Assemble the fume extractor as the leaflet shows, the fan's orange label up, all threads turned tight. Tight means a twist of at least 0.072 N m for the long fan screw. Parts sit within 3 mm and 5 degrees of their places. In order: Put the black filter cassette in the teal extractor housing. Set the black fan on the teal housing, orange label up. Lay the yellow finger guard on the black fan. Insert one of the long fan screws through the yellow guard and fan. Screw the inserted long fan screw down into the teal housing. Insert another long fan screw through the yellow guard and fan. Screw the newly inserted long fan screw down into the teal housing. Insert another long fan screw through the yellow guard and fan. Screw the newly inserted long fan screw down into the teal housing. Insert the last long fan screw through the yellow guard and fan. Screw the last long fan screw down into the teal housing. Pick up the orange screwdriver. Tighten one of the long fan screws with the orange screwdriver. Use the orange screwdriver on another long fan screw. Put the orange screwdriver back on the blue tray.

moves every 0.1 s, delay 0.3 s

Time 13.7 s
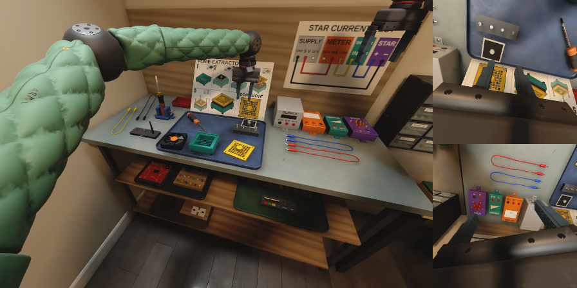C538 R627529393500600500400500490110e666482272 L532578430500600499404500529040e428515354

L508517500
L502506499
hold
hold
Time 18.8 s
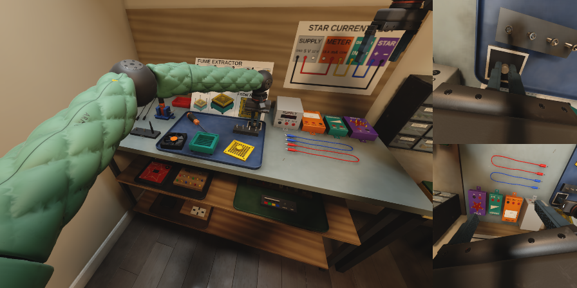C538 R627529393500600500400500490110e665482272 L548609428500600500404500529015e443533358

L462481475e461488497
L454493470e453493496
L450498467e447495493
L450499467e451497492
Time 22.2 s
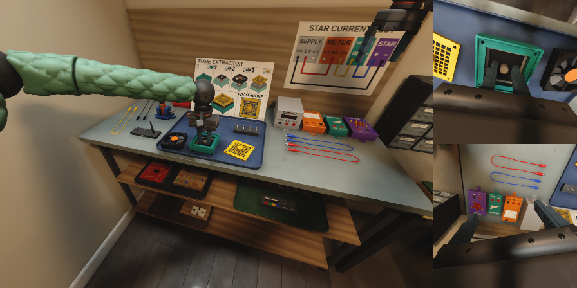C538 R628529394500600500400500490110e666482273 L487606389500600500405500530028e374521341

L457481507501494500500e472496482
L442491510500492499540e465501478
L438494511500492499500e465505477
L447496510500493500524e473507482
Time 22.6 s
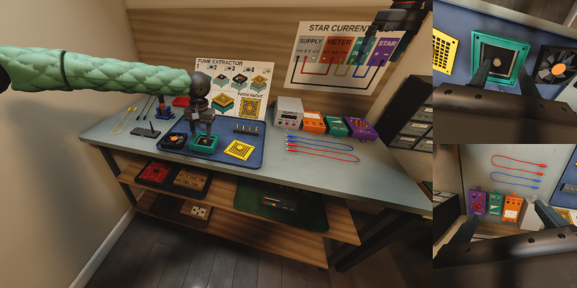C538 R628529394500600500400500490110e666482272 L481599390500600500404499528064e370518338

L460497507500494501500e481507487
L474497504500496501500e490504493
L489498501e498502499
hold
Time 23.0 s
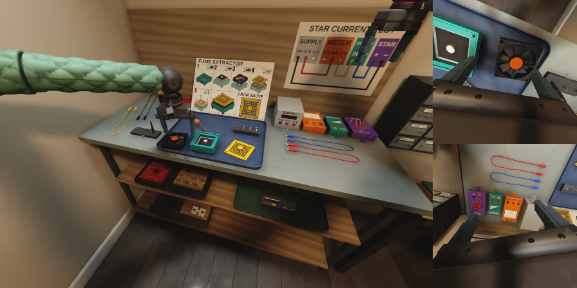C538 R628529394500600500400500490110e667482273 L458598395501600500401500517110e355519327

L500498499500500500500
hold
L499505499
L499517499
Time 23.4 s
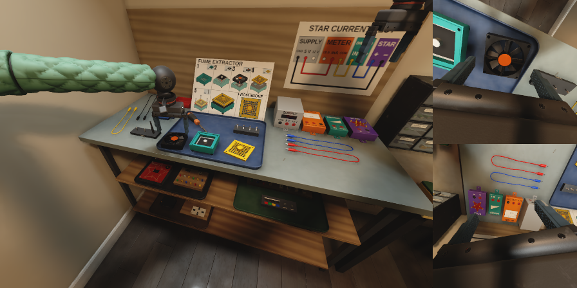C538 R628529394500600500400500490110e667483272 L453597396500600500401500515110e351519324

L500524499
L500524499
L499516499e504508506
L499507498
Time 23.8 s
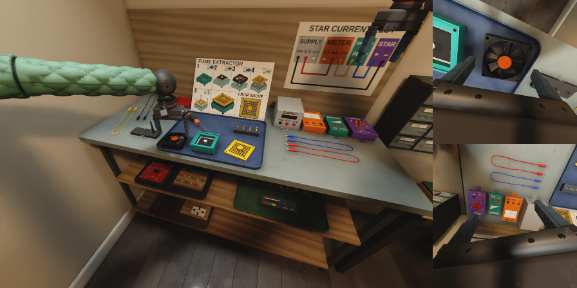C538 R628529394500600500400500490110e667483273 L453602396500600500401500515110e351521325

hold
hold
hold
L499499499500500500477
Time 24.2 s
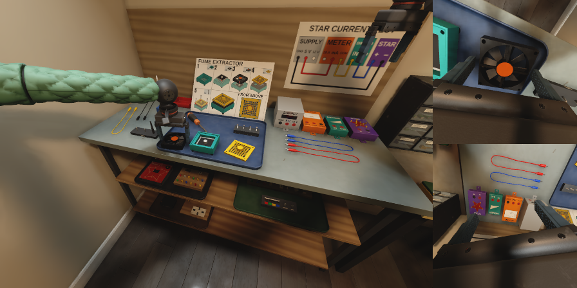C538 R628529394500600500400500490110e667483272 L453608396500600500401500515110e352524326

hold
hold
hold
hold
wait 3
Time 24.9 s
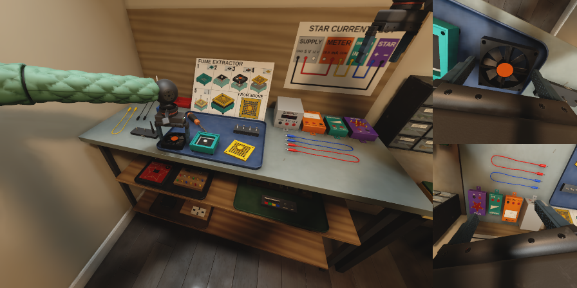C538 R628529394500600500400500490110e667483273 L453608396500600500401500515110e352524326

L500492499
L500480499500500500494
L508471498500501500500
L522468495500503500500
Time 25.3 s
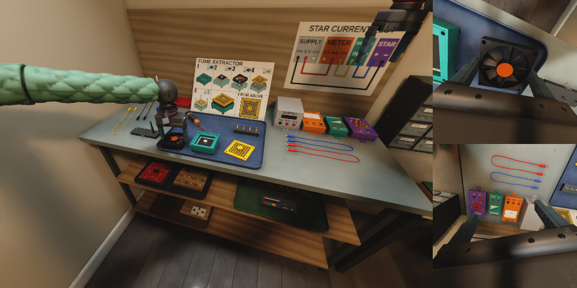C538 R628529394500600500400500490110e667483272 L453608396500600500401500515092e352524326

L537475491500505500500e526488517
L549487489500506500500e534491523
L552497489500507499500e537496525
L548499490500506499500
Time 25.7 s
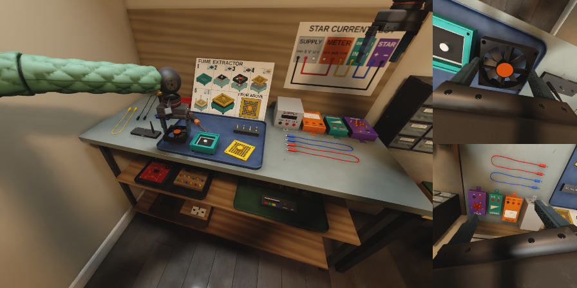C538 R628529394500600500400500490110e667483272 L460597395500600500402500517092e354520327

L539498491500505499500
L529499492500504500500
L517499495
L508499497
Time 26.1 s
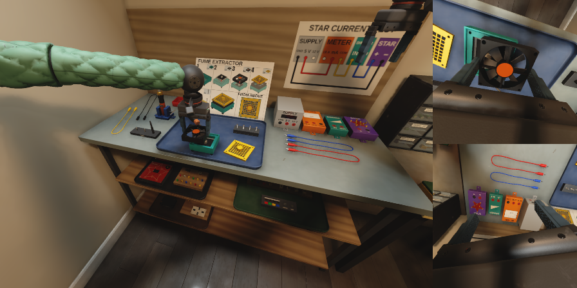C538 R628529394500600500400500490110e666482272 L480596390500600500404500526092e367516335

L501499499501501499500
hold
L498498499500500500500
L499500499
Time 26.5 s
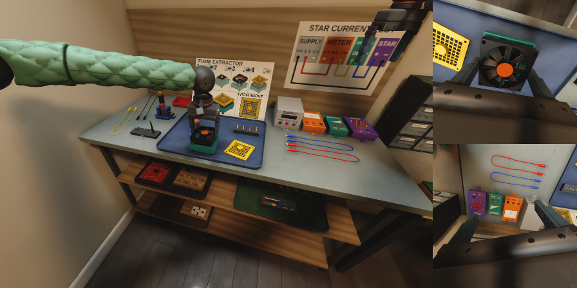C538 R628529394500600500400500490110e666482272 L487596389500600500404500529092e374516339

L499503499
L499507499
L499508499
L499506499e504505504
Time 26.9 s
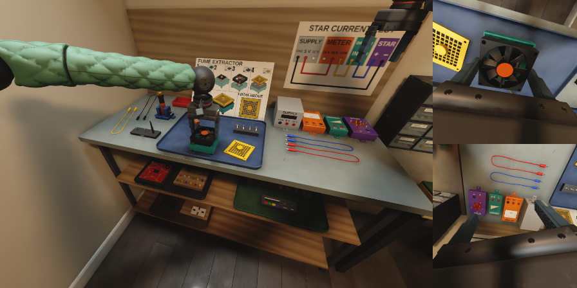C538 R628529394500600500400500490110e666482272 L487596389500600500404500529092e373516339

L499502499e504502503
hold
hold
hold
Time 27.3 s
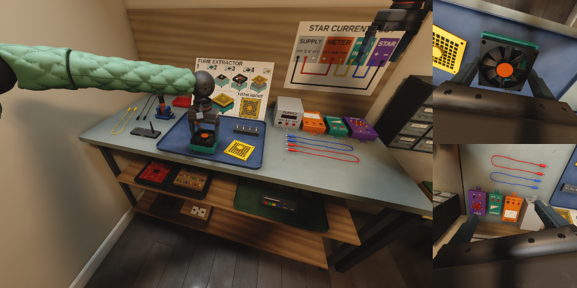C538 R628529394500600500400500490110e666482272 L487600389500600500404500529092e374518339

L499500499500500499518
hold
hold
hold
L500496499
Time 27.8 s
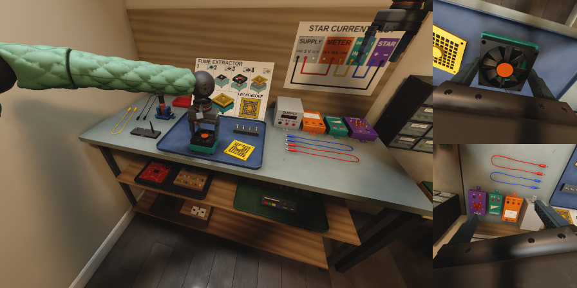C538 R628529394500600500400500490110e666482273 L487600389500600500404500529092e374517339

L503487498500501500500
L508480497500502500478
L526483494500506500500
L543493491500509500460e539499519
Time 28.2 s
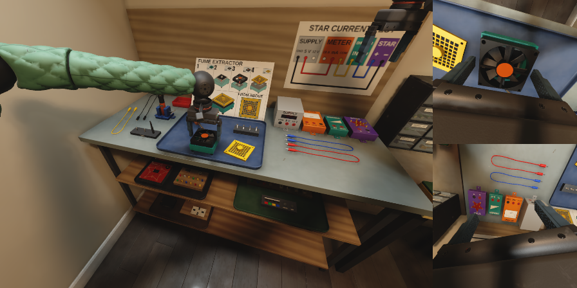C538 R628529394500600500400500490110e666482272 L487599389500600500404500529110e373518339

L552499489500511500479e546500521
L552499489501512500482e546503520
L548501489501511500500e544508519
L541503491500509499495e539509516
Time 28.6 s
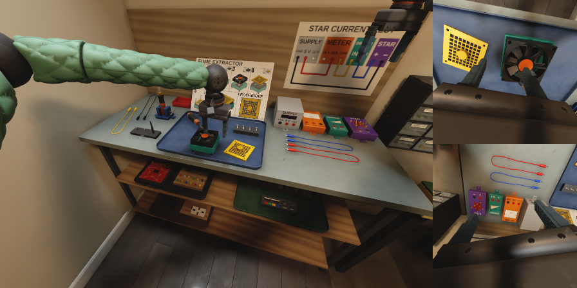C538 R628529394500600500400500490110e667482273 L500594387500600499408500539068e382515343

L531508493500507499500e532510513
L518511495500504500500
L507507497
hold
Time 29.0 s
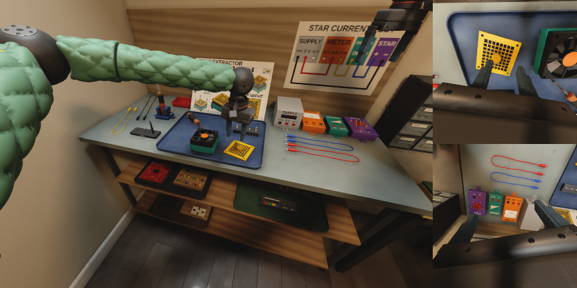C538 R628529394500600500400500490110e666482272 L520596382500600500415500552047e398515349

hold
L499499499
hold
hold
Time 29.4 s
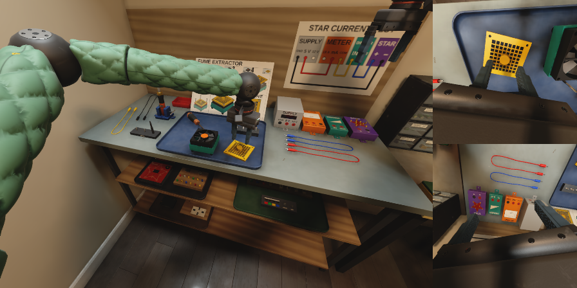C538 R627529394500600500400500490110e666482272 L523599382500600500416500554047e403517351

L499510499
L499521499
L499525499
L499519499
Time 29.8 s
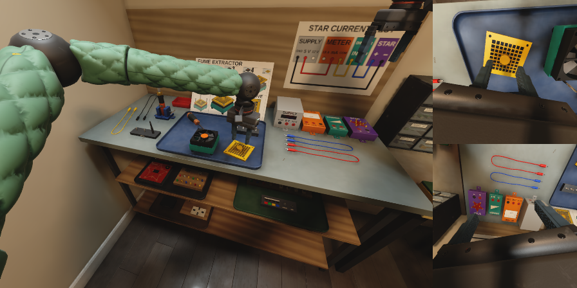C538 R628529394500600500400500490110e666482272 L523599382500600500416500554047e403517351

R499498498 L499511499e505508503
hold
hold
hold
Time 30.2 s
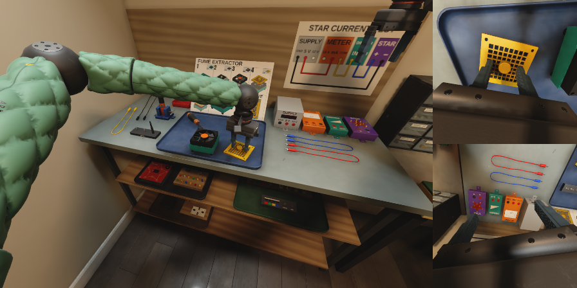C538 R628529394500600500400500490110e666482272 L523609381500600499416500554047e404523352

L499498499500500500471
hold
hold
hold
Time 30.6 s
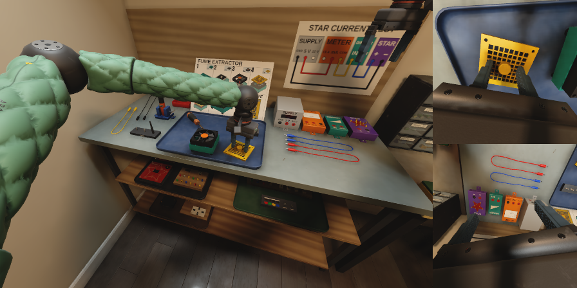C538 R628529394500600500400500490110e666482272 L523609382500600500416500554047e404522353

L499496499
L498484499
L495470500500499499493
L486459501501497499504e489484493
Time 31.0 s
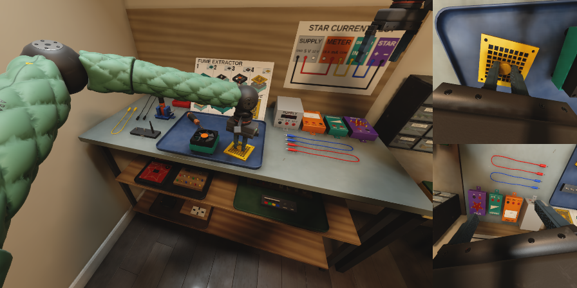C538 R628529394500600500400500490110e666482272 L523609382500600500416500554023e404522352

L474457503500494500500e481481489
L457469507500491500500e469488486
L445489510500488500500e460499485
L441498511500487500500e460504485
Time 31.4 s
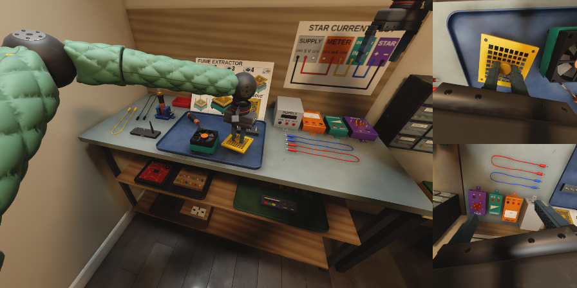C538 R627529393500600500400500490110e666482272 L519597382500600500414500552023e400518350

L446499510500488500500e464504485
L457500507500491501500
L470500504500494501500
L485499501500496500500
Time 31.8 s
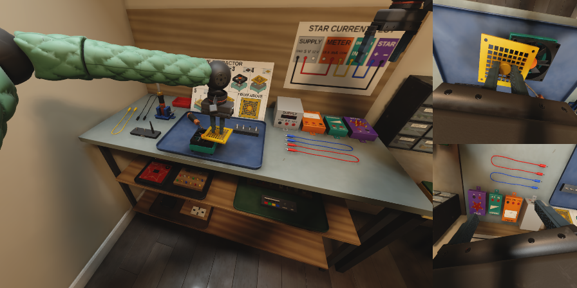C538 R628529394500600500400500490110e666482273 L497592387501600500407501536023e383513343

hold
hold
hold
L499502500
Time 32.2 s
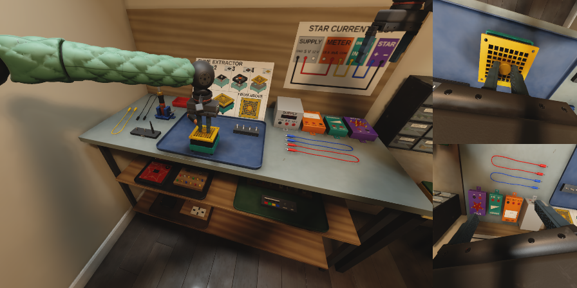C538 R628529394500600500400500490110e667483272 L487592389501600500404501528023e373514338

L499505501
L499507501
L499507500
L499505499
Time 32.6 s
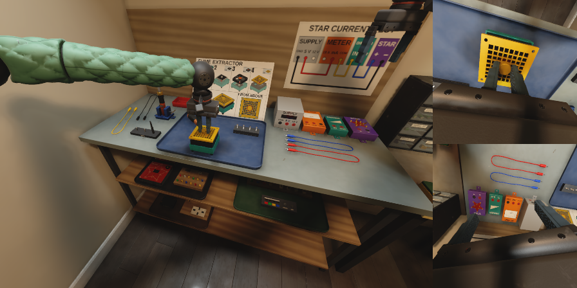C538 R628529394500600500400500490110e666482272 L487593389500600500404500528023e373515338

L499503499
L499502499
hold
hold
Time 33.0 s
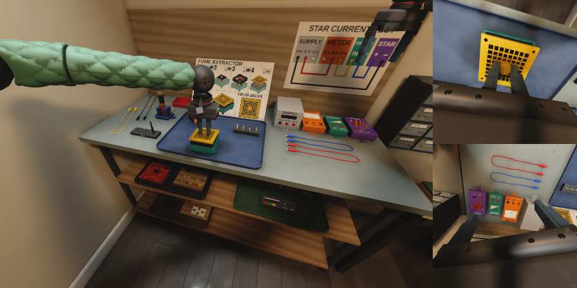C538 R628529394500600500400500490110e666482273 L487595390500600500404500528023e373516339

L499497499
L499493499
L499490499503500500500e503495500
L500490498505500499500e502494499
hold
L499497499
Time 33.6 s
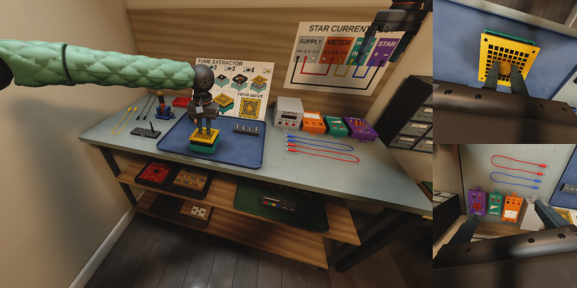C538 R628529394500600500400500490110e666482273 L487594390500600500404500528023e373516339

hold
hold
L499502498
L499505497
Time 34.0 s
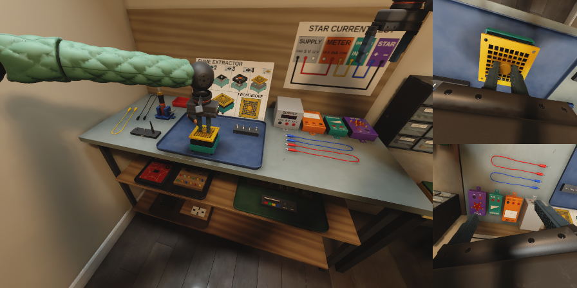C538 R628529394500600500400500490110e666482273 L487592390501600504404500528023e372513338

L499507498
L499506499
L499504499500499500500
L499502499
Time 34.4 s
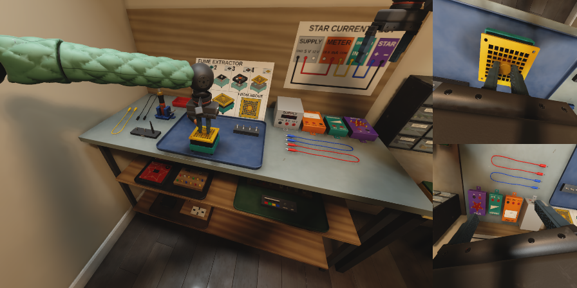C538 R628529394500600500400500490110e666482272 L487594389501600504404500528023e372514337

hold
hold
L499500499500500500515
hold
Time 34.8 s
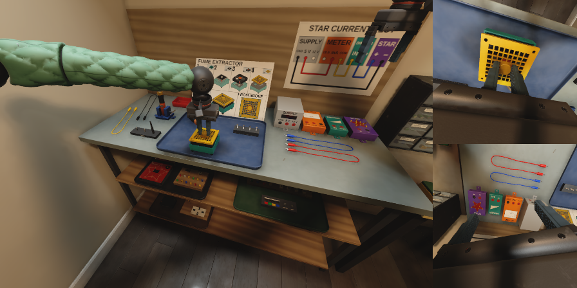C538 R628529394500600500400500490110e666482272 L487596389501600504404500528023e372515338

hold
hold
hold
hold
L503494500500499500500
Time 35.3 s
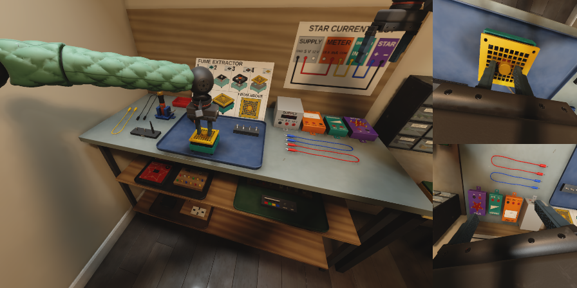C538 R628529394500600500400500490110e666482273 L487596389501600504404500528035e372516338

L509484502500497500500
L524481508500492500496e528492512
L542488516500485500500e547493521
L556497521499481500495e561499527
L560501523499479500500e566504527
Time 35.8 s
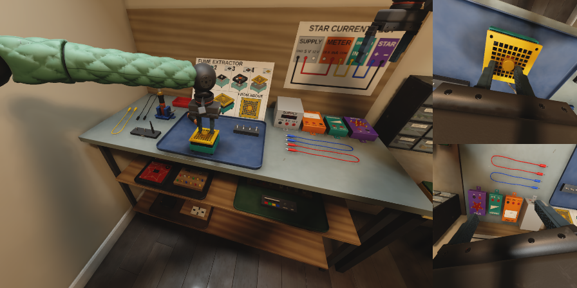C538 R628529394500600500400500490110e667482272 L490592390501600504403500524038e374514338

L559505522499479500496e566508524
L557508521499479499500e565512521
L556511521500480499497e565515518
L555512521500481499500e566519516
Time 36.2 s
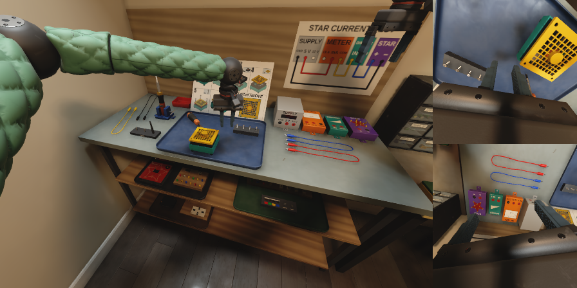C538 R628529394500600500400500491110e666482272 L513592399499600502400499496026e396511347

L547511518500483499500e558519512
L536508513500487499500e546517508
L522505508500492499500e532514505
L508501503
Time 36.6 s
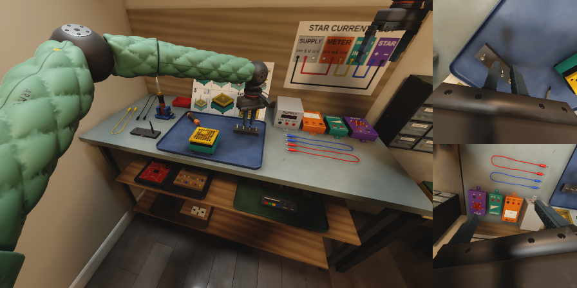C538 R627529393500600500400500490110e666482272 L537597408499600500405500468023e422515354

L501498500501499500497
hold
hold
L499499499
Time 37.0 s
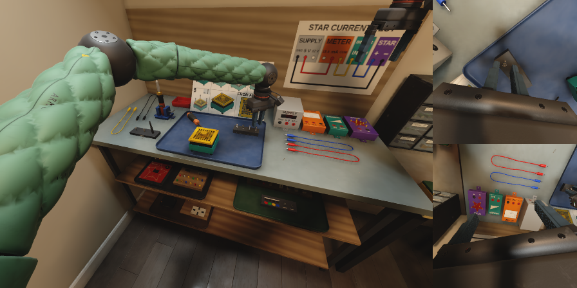C538 R627529393500600500400500490110e665482272 L545599411500600500409500458023e434518355

hold
hold
hold
L499502499
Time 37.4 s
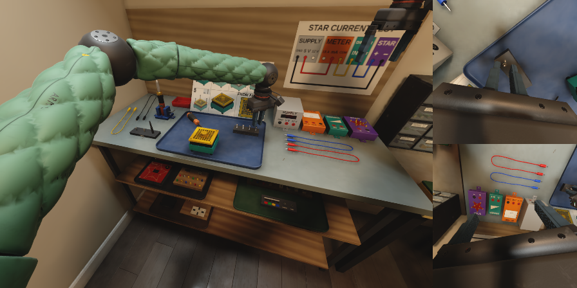C538 R627529393500600500400500490110e666482272 L546599411500600500409500458020e434518355

L499506499
L500508499
L500506499
L499503499
hold
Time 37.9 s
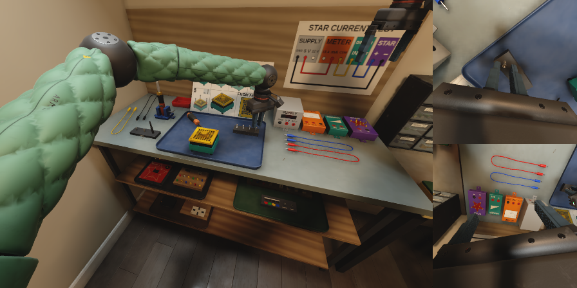C538 R627529393500600500400500490110e666482272 L545601412500600500409500458020e434519355

hold
hold
L499498499500500500488
hold
hold
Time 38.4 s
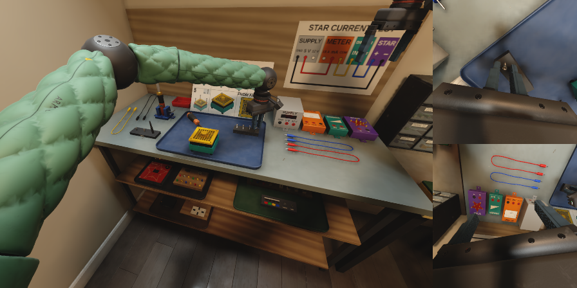C538 R627529393500600500400500490110e666482272 L546603412500600500409500458020e434520356

hold
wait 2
L499491499
L499477499
L490468496500493499500e496487497
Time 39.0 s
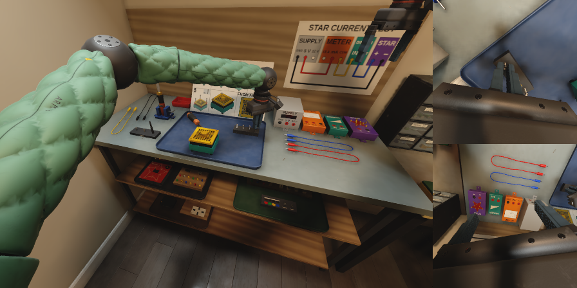C538 R627529393500600500400500490110e666482272 L545603412500600500409500458008e434520356

L473467490500482500500e480479493
L456472484500473500500e465478491
L447481481500467500500e457479488
L442485480500462500500e453479485
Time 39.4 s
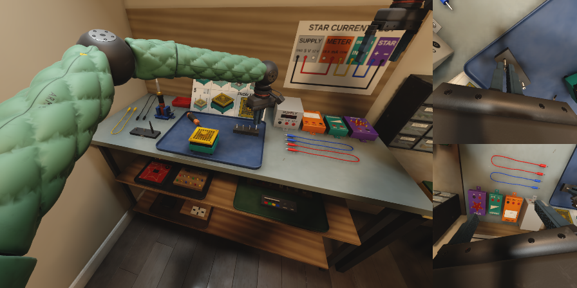C538 R627529393500600500400500490110e665482272 L544596411500600500411500455008e432516354

L442487479500461500500e454480483
L443488479500462500500e456481481
L446489480499464500500e460482480
L457497484499472500500
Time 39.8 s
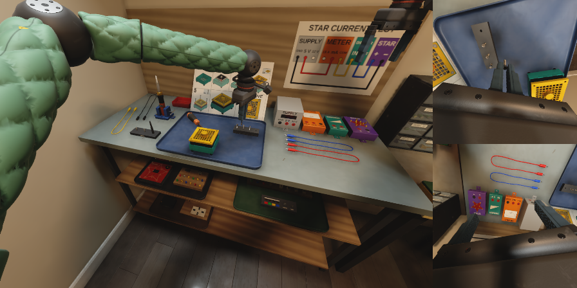C538 R627529393500600500400500490110e666482272 L524587404500600501440500420008e413504349

L476509491500484500500
L490514496500493500500
L496508499
hold
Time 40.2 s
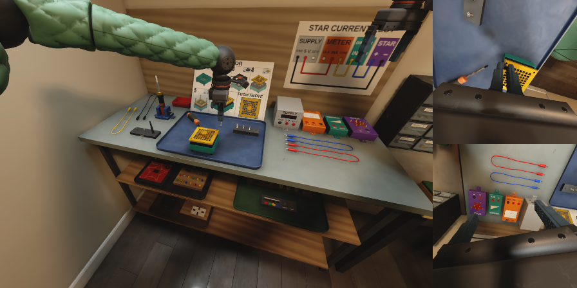C538 R628529394500600500400500490110e666482273 L502583397500600500487500401008e394495340

L499498498500500500500
hold
hold
L499499499
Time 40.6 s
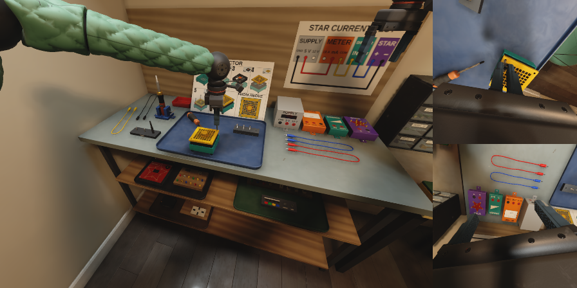C538 R628529394500600500400500490110e666482272 L500587396500600500493500400008e392496339

L499501499
L499502499
L499503499
L499504499
